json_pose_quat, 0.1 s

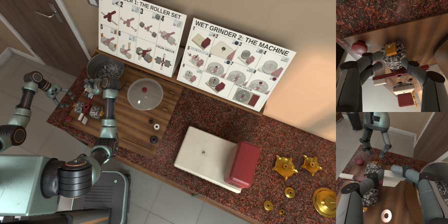R 596 -63 216, 20 76 -61, 98 -13 16, 24, tips 0 -22 145, 12 6 141, -12 31 147. L 563 80 109, -14 -46 -87, 83 -54 15, 35, tips 0 27 145, 12 -26 147, -12 -26 146. Base. Camera 15 -539 1300, 38 1 -92, 3 -100 0
{"right": {"position": [0.596, -0.063, 0.216], "rotation": [0.231, -0.653, -0.617, -0.375], "gripper": 0.024, "thumb": [0.000, -0.022, 0.145], "index": [0.012, 0.006, 0.141], "middle": [-0.012, 0.031, 0.147]}, "left": {"position": [0.563, 0.080, 0.109], "rotation": [0.179, 0.859, 0.447, -0.176], "gripper": 0.035, "thumb": [0.000, 0.027, 0.145], "index": [0.012, -0.026, 0.147], "middle": [-0.012, -0.026, 0.146]}, "base": [0.000, 0.000, 0.000]}

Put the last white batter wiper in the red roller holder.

{"right": {"position": [0.595, -0.060, 0.213], "rotation": [0.226, -0.653, -0.615, -0.380], "gripper": 0.009, "thumb": [0.000, -0.002, 0.137], "index": [0.012, 0.007, 0.140], "middle": [-0.012, -0.001, 0.136]}, "left": {"thumb": [0.000, 0.026, 0.145], "index": [0.012, -0.025, 0.146], "middle": [-0.012, -0.027, 0.147]}}
